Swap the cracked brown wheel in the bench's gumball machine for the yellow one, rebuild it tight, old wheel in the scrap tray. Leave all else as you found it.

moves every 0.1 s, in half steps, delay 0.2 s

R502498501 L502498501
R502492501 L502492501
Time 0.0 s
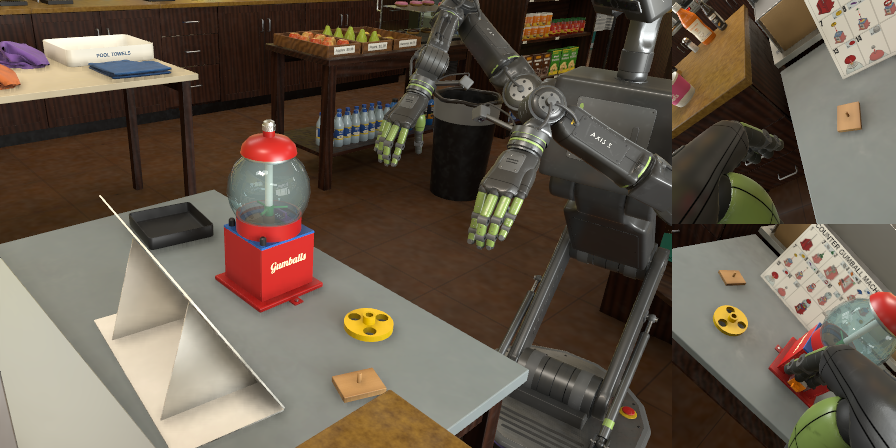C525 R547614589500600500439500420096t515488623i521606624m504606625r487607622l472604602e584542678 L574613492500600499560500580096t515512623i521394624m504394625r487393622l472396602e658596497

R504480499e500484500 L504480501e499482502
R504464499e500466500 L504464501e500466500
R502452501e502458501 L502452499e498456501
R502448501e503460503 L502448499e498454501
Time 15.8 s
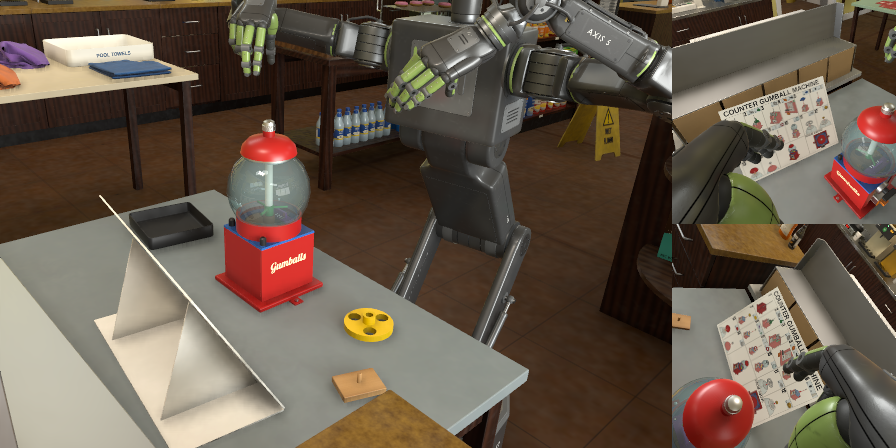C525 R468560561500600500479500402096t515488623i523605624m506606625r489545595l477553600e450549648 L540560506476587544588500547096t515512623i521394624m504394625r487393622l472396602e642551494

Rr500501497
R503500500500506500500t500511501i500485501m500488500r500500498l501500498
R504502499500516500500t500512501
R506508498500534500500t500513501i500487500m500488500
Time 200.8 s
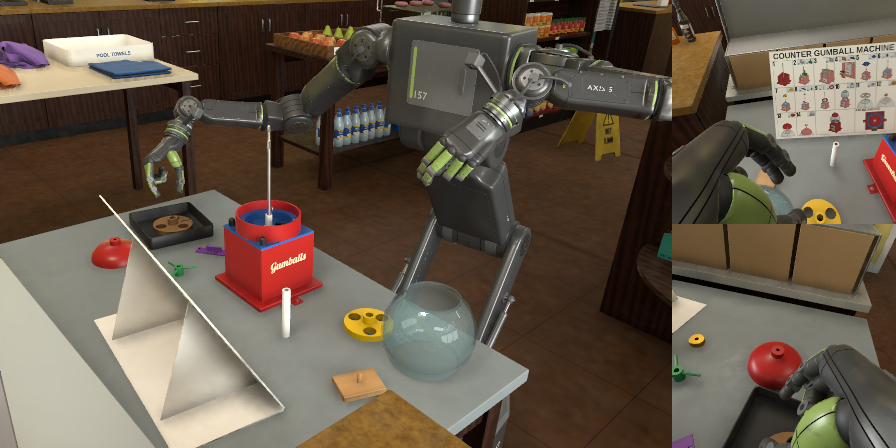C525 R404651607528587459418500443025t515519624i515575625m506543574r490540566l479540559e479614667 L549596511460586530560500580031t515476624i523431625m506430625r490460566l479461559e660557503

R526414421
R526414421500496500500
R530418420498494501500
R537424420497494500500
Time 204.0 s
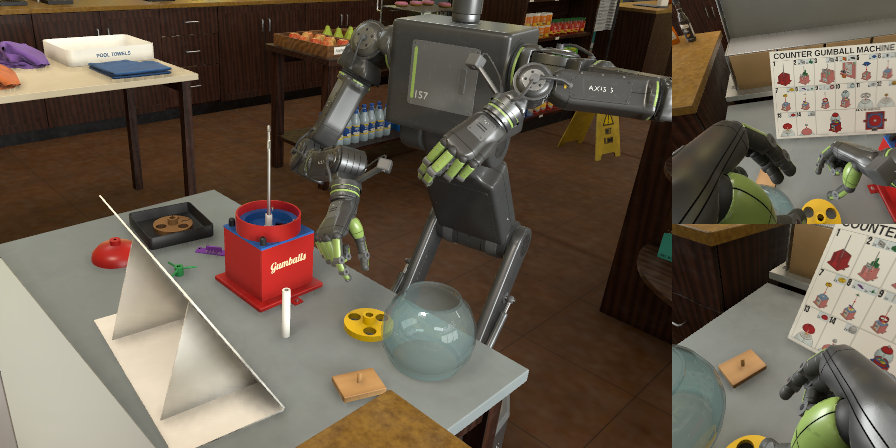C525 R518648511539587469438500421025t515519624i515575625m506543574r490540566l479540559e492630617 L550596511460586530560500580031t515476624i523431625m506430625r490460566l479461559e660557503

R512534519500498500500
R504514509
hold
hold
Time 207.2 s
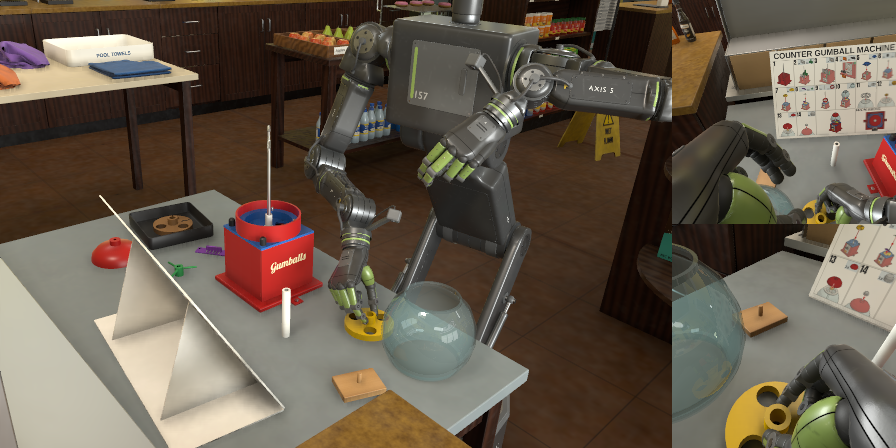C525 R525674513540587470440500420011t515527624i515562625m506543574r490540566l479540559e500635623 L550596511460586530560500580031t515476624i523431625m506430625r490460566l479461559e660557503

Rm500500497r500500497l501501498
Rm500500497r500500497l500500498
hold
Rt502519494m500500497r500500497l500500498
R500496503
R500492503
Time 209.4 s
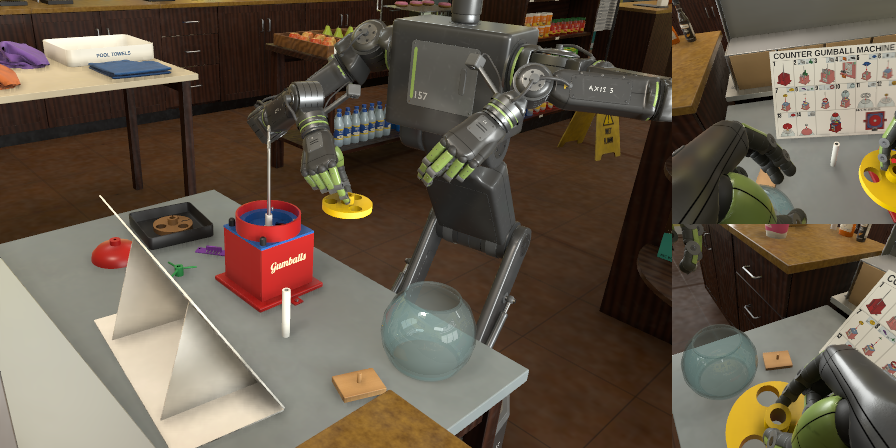C525 R511614536549587494487500401010t515529624i515562625m506545563r490542556l478542551e463607627 L550596511460586530560500580031t515476624i523431625m506430625r490460566l479461559e660557503

R438390507500466500500
R426396495502466499500
R415408494502466499500
R407420502500466500500
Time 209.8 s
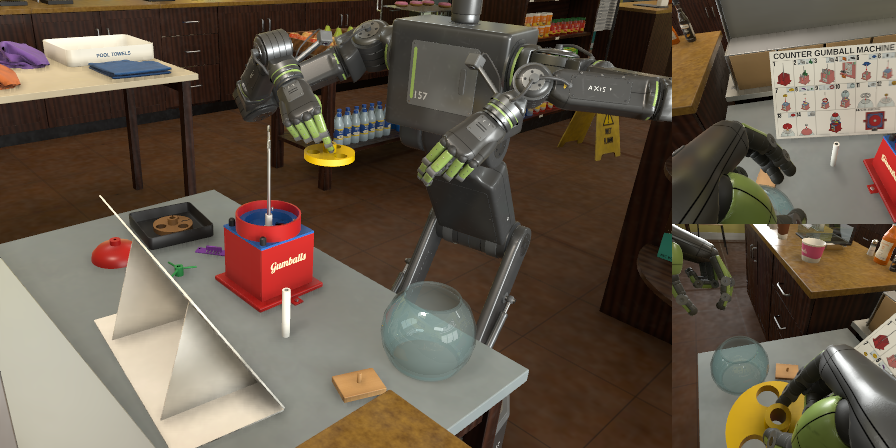C525 R500591542549587506513500401010t515529624i515562625m506545563r490542556l478542551e456593623 L549596511460586530560500580031t515476624i523431625m506430625r490460566l479461559e660557503

R403450527500468500500
R406480548500470500500e485458514
R431510544500478500500e485470534
R460526530498488501500e490486533
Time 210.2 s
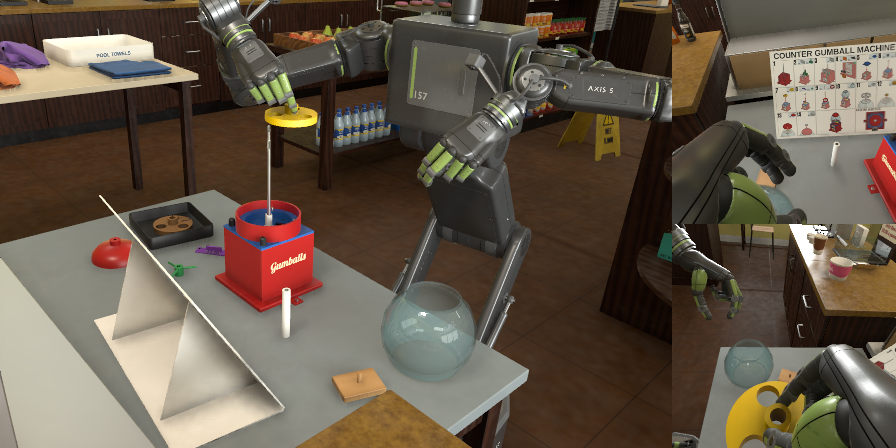C525 R481575543546586519538500408010t515529624i515562625m506545563r490542556l478542551e453581614 L549596511460586530560500580031t515476624i523431625m506430625r490460566l479461559e660557503

R484522515498494501500e496498518
Re498496504
hold
hold
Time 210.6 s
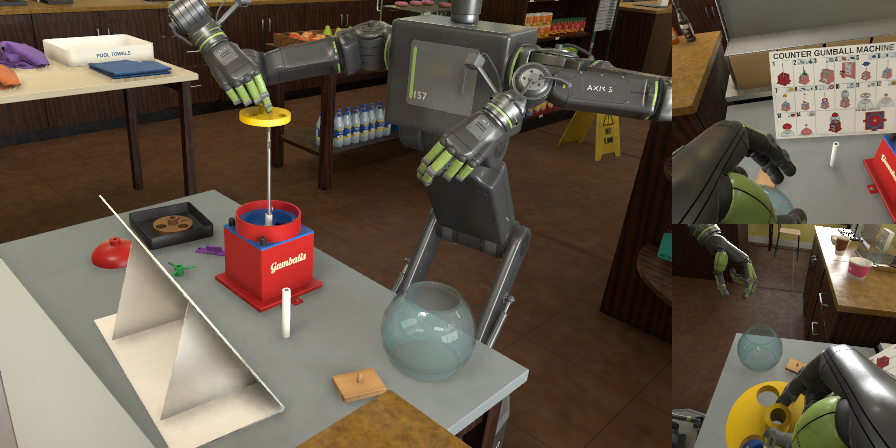C525 R470578550544587524548499412010t515529624i515562625m506545563r490542556l478542551e451577620 L549596511460586530560500580031t515476624i523431625m506430625r490460566l479461559e660557503

R501498502
hold
hold
R502500503
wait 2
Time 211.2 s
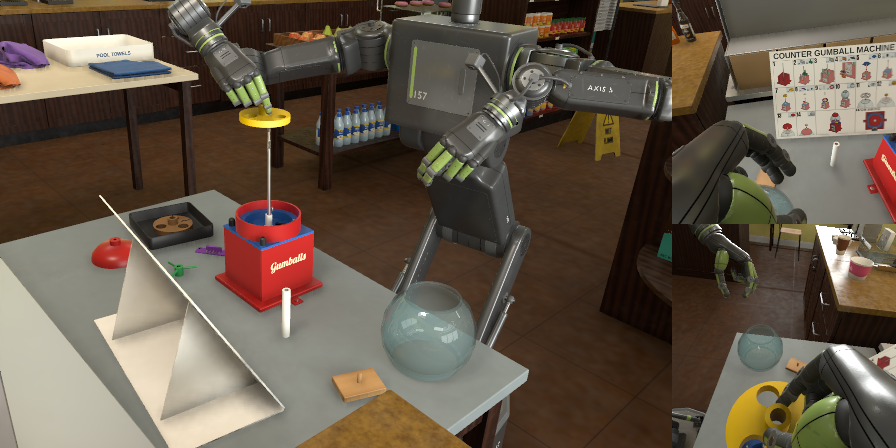C525 R470578550544587524549500413010t515529624i515562625m506545563r490542556l478542551e451577620 L549596511460586530560500580031t515476624i523431625m506430625r490460566l479461559e660557503

hold
R508500507
R514504512499500498500
R510504510
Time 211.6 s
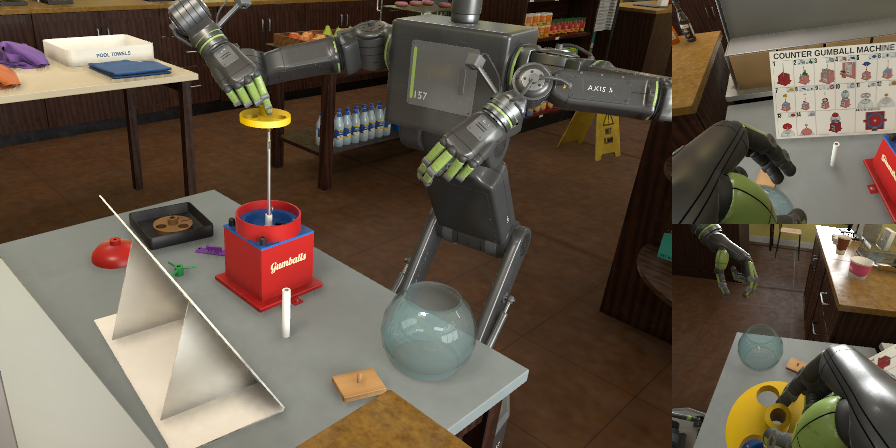C525 R470579550544587524549500413010t515529624i515562625m506545563r490542556l478542551e451577621 L549596511460586530560500580031t515476624i523431625m506430625r490460566l479461559e660557503

R504502505
R501502502
R501504502
R501504502
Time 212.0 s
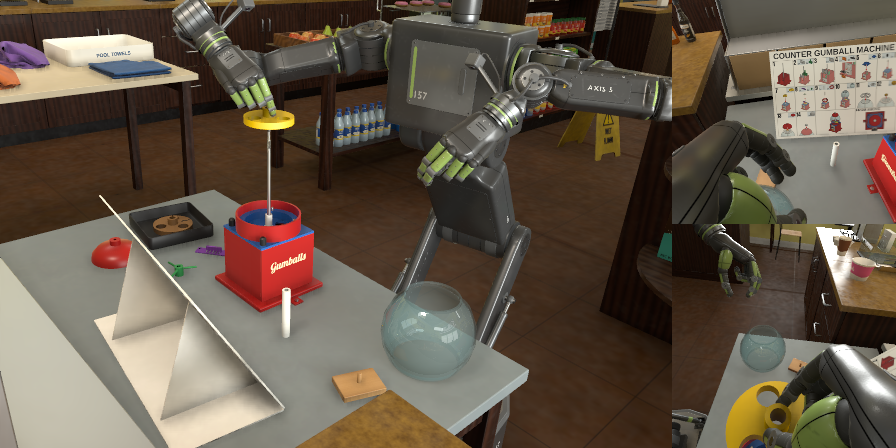C525 R472580552544586524549499413010t515529624i515562625m506545563r490542556l478542551e450579623 L549596511460586530560500580031t515476624i523431625m506430625r490460566l479461559e660557503

R501502502
R501504502
R501506502
R501508502
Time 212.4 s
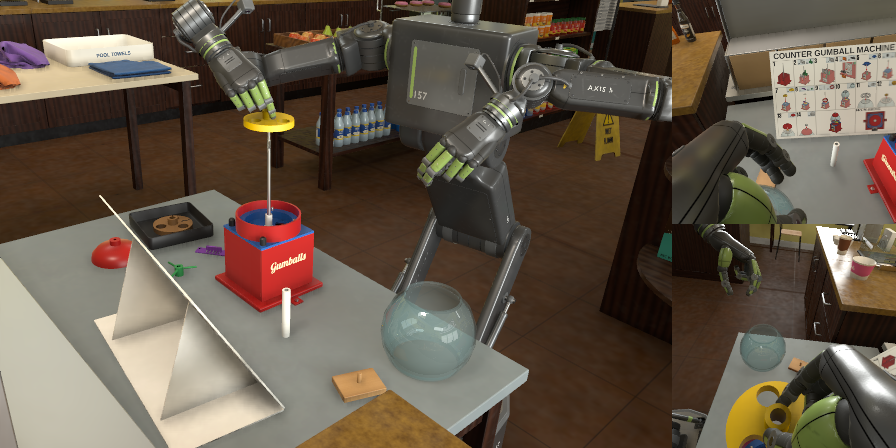C525 R472581551544586524549499413010t515529624i515562625m506545563r490542556l478542551e451579623 L549596511460586530560500580031t515476624i523431625m506430625r490460566l479461559e660557503

R502510503
hold
R500500503
hold
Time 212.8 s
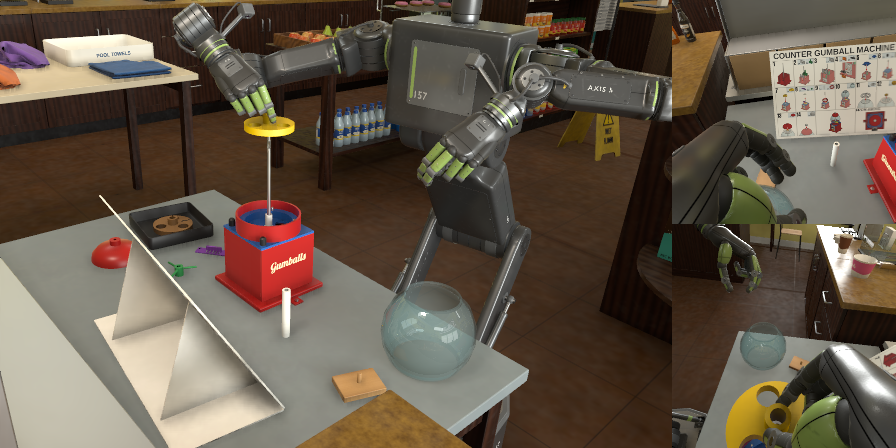C525 R472584552544586524549499413010t515529624i515562625m506545563r490542556l478542551e451580624 L549596511460586530560500580031t515476624i523431625m506430625r490460566l479461559e660557503

hold
R501518502
R501542502498498501500
R502562503
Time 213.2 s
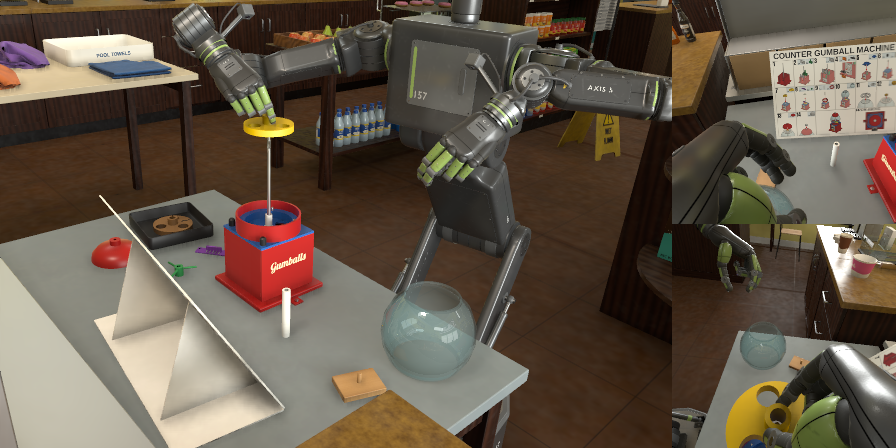C525 R472584552544586524549499413010t515529624i515562625m506545563r490542556l478542551e451580624 L549596511460586530560500580031t515476624i523431625m506430625r490460566l479461559e660557503

R502572503500500500500
R501576502
R501576502
R501576504
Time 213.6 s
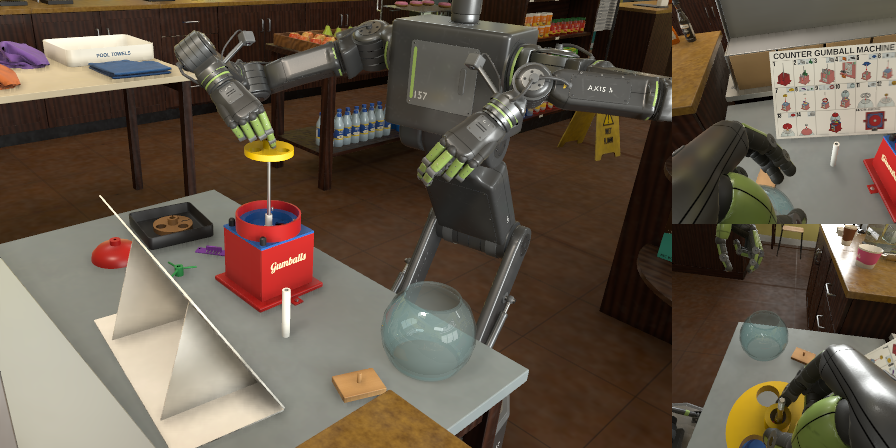C525 R472596552544587524549499413010t515529624i515562625m506545563r490542556l478542551e452586627 L549596511460586530560500580031t515476624i523431625m506430625r490460566l479461559e660557503

R500576503
R501574502
R502572503
R501558502
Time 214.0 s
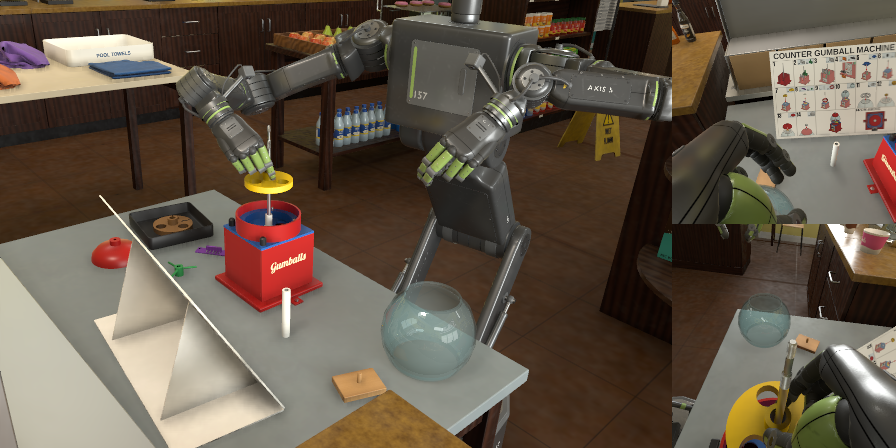C525 R472616552545586523549498413010t515529624i515562625m506545563r490542556l478542551e455593630 L549596511460586530560500580031t515476624i523431625m506430625r490460566l479461559e660557503

R501540502
R501518502
R501504502
hold
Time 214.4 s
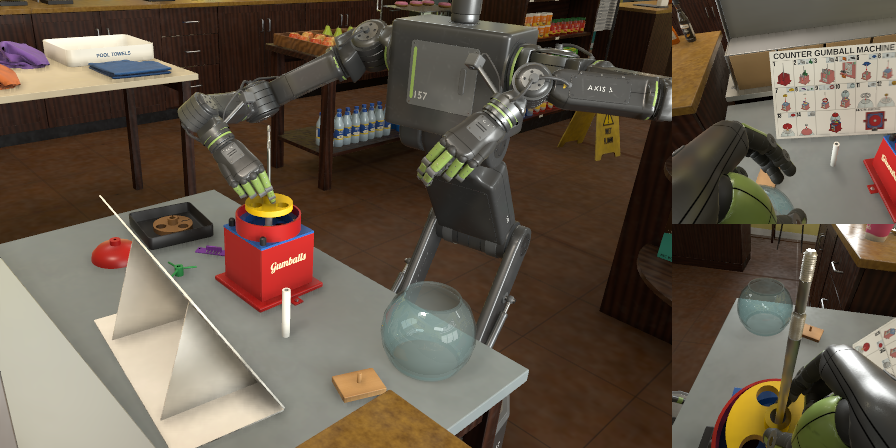C525 R472627552545586523549498413010t515529624i515562625m506545563r490542556l478542551e457598631 L549596511460586530560500580031t515476624i523431625m506430625r490460566l479461559e660557503

hold
R500500500
R500502497
R502504499
R501504502
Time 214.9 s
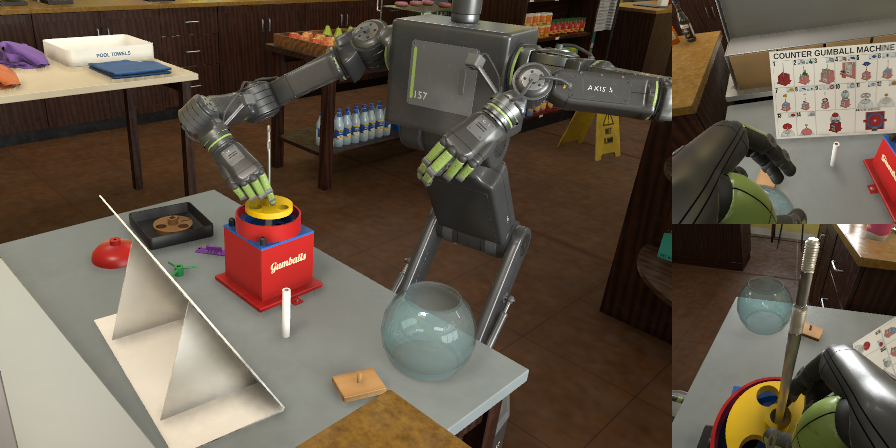C525 R472628551545586523549498413010t515529624i515562625m506545563r490542556l478542551e457598631 L549596511460586530560500580031t515476624i523431625m506430625r490460566l479461559e660557503

R501506502
R501506502
R501506502
R501506502
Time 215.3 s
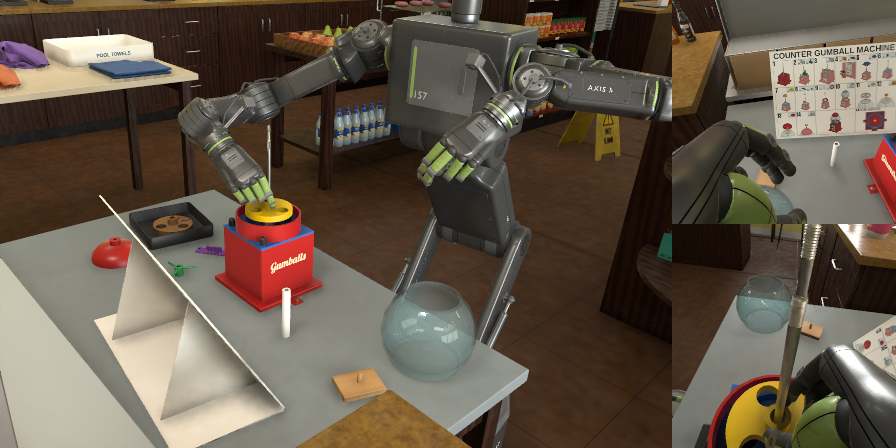C525 R472630551545586523549498413010t515529624i515562625m506545563r490542556l478542551e457599631 L549596511460586530560500580031t515476624i523431625m506430625r490460566l479461559e660557503

R501506502
R501508502
hold
hold
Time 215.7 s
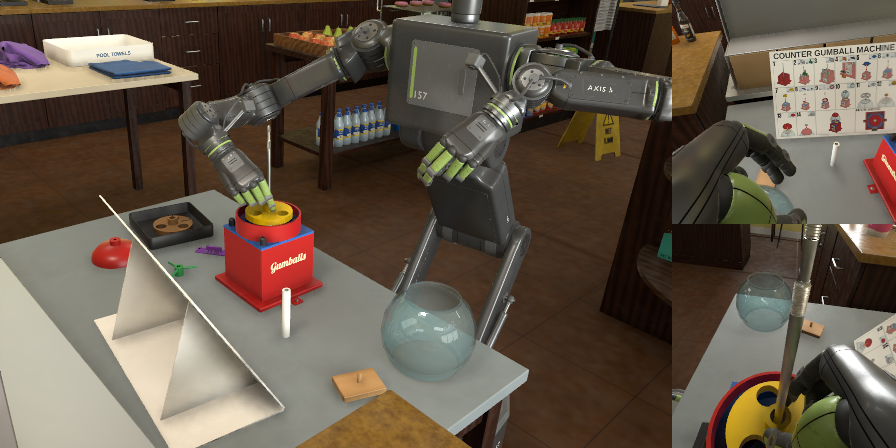C525 R472631551545586523549498413010t515529624i515562625m506545563r490542556l478542551e458599631 L549596511460586530560500580031t515476624i523431625m506430625r490460566l479461559e660557503

hold
hold
R501510502
R500524503
R501528502501498502500
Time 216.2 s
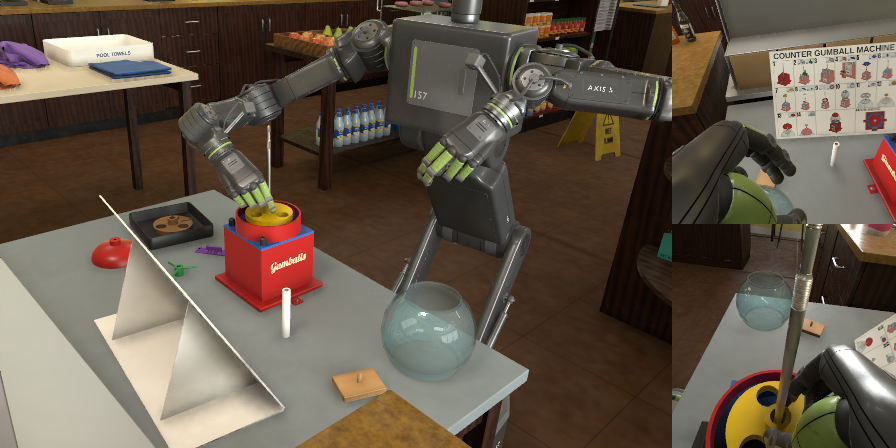C525 R472632551545586523549498413010t515529624i515562625m506545563r490542556l478542551e458600631 L549596511460586530560500580031t515476624i523431625m506430625r490460566l479461559e660557503

R501520502
R501510502
hold
hold
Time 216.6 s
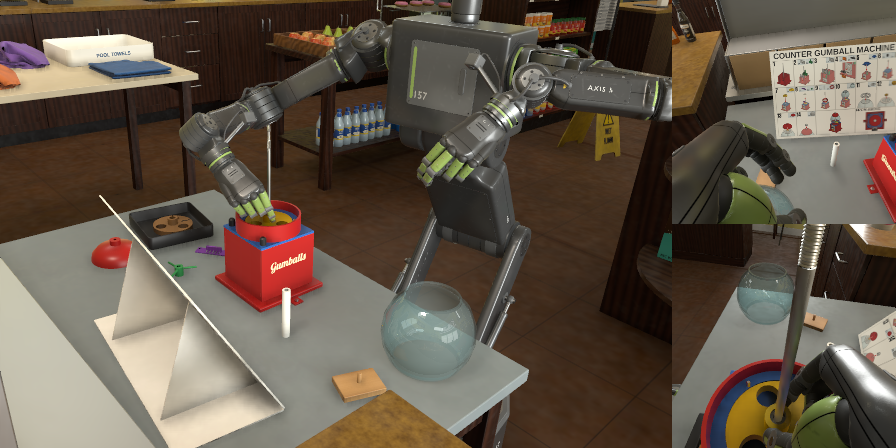C525 R472637551544586524550499413010t515529624i515562625m506545563r490542556l478542551e459601631 L549596511460586530560500580031t515476624i523431625m506430625r490460566l479461559e660557503

hold
Rt501511497i502490497
Rt501500500i500499500
Rt500498500i500502500
Rt500496500i500504500
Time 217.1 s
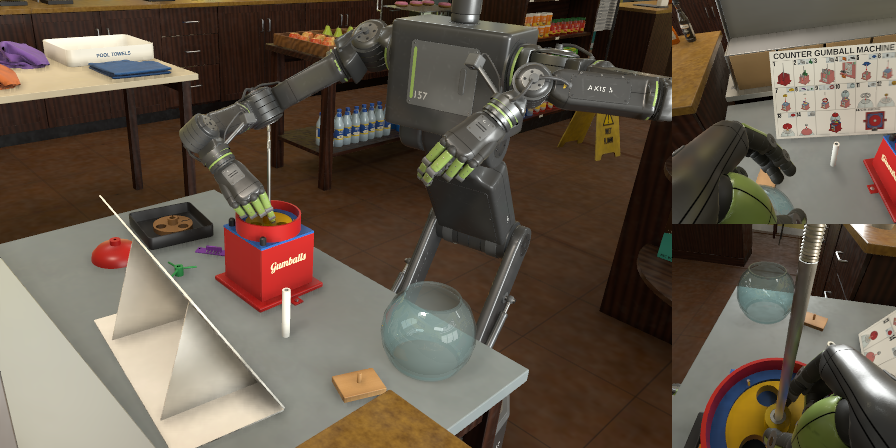C525 R472638551544587524549499413010t515529624i515562625m506545563r490542556l478542551e459602631 L549596511460586530560500580031t515476624i523431625m506430625r490460566l479461559e660557503

Rt500490500i500511500m500500502r500499502l500499501
Ri500511500m500500504r500497503l501497503
Rt500495500i500508500m500500506r500498506l500499504
Ri500502500m500500506r500499504l500499503
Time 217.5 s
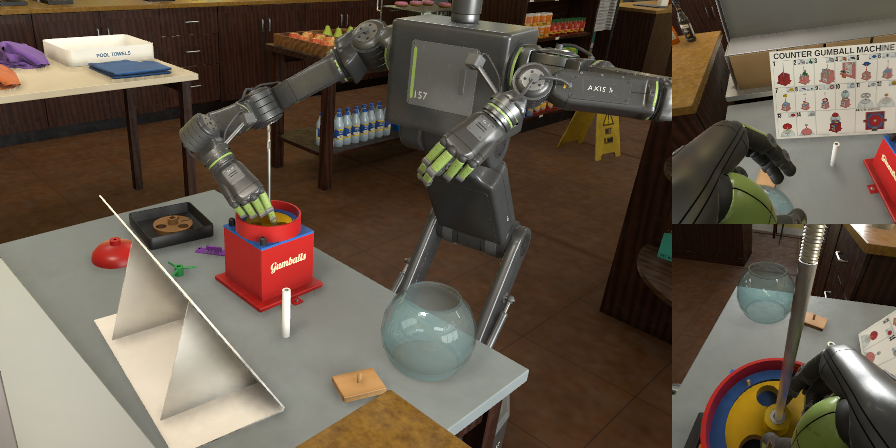C525 R472638551544587524549499413021t515522624i515570626m506545564r490542557l478541551e459602631 L549596511460586530560500580031t515476624i523431625m506430625r490460566l479461559e660557503

R498494501t500508500i500493500m500499508r500500507l501499506
R489472496t500504500i500497500m500499505l501499505
R476450488t501510499i501492499m500499502r500501502l501500503e487474482
R468434484t500504500i500494500m500500501r500500501l500500501
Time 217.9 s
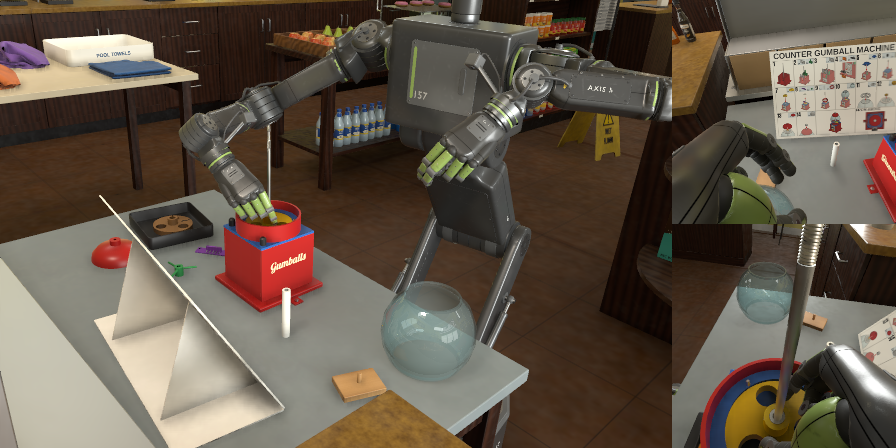C525 R471637551544587524549499413021t515522624i515571626m507544573r490540564l478539557e459602631 L549596511460586530560500580031t515476624i523431625m506430625r490460566l479461559e660557503

R462428483500502500500
R455434494500506500500t499502500i499496500r500500501
R446452511500512500500t500503500
R441496542500520500500t500503499i500495499
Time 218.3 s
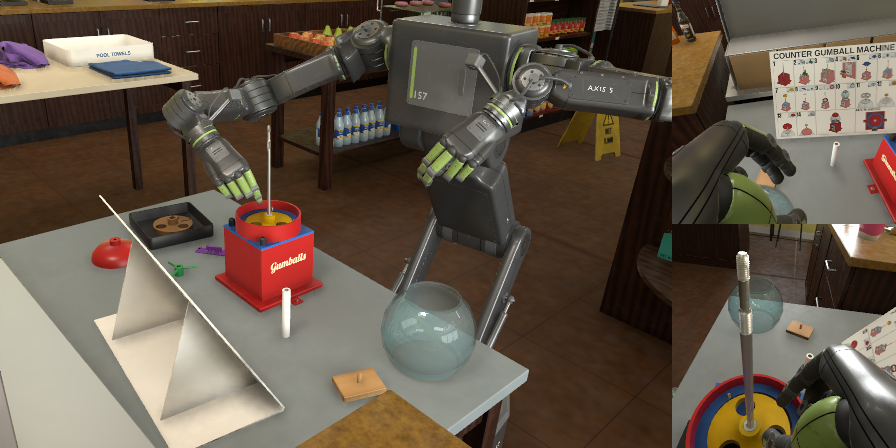C525 R464623547544587523549499413012t515527624i515565626m507544574r490540566l478539559e456595625 L549596511460586530560500580031t515476624i523431625m506430625r490460566l479461559e660557503

R440540567500528500500t501510498i502488497m500500497r500500498l501501498
R443568578500532500500t500502499i500497499m499500500r500500499l501500500
R447576572498532501500t500508498i501493498m500500498r500500498l500500499
R452582566501530502500t499496502i499507502m500500502r500500501l500500501
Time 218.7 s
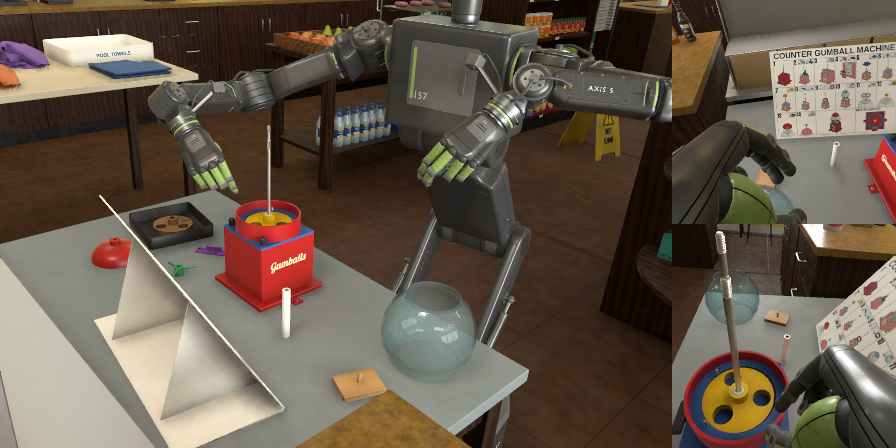C525 R453624555547586517536499407005t515531623i516559625m507544574r490540566l479539559e454593633 L549596511460586530560500580031t515476624i523431625m506430625r490460566l479461559e660557503

R457586562501530502500m500500501l500500501
R458588561501530502500
R458586561501532502500e515508544
R457584560501530502500
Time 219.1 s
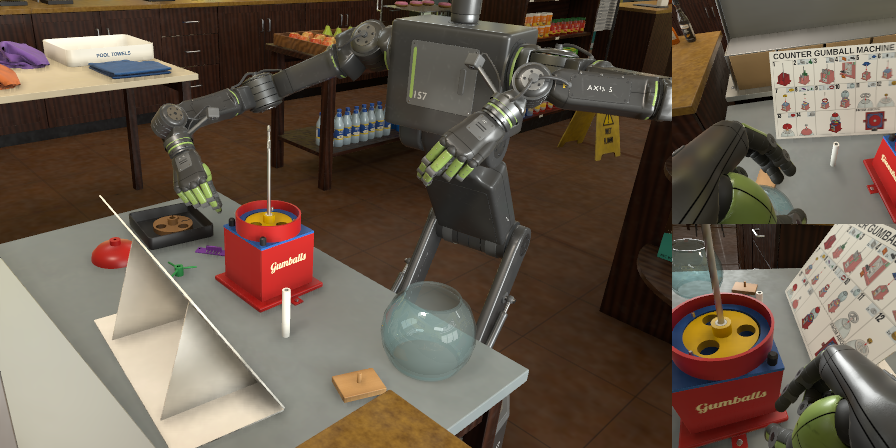C525 R442642569550586506513499401005t515532624i516560625m506544574r490540565l479539559e458596649 L549596511460586530560500580031t515476624i523431625m506430625r490460566l479461559e660557503

R459578556500528503500
R471560542500522503500
R482540529501514502500
R492518513
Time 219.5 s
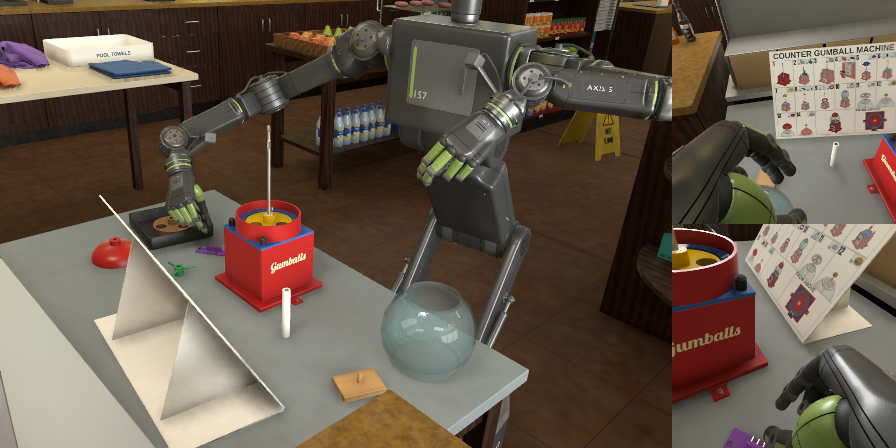C525 R431663582550587494487500401008t515530625i516562625m506544574r490540566l479539559e461599656 L549596511460586530560500580031t515476624i523431625m506430625r490460566l479461559e660557503

R501504504500502500500
hold
hold
hold
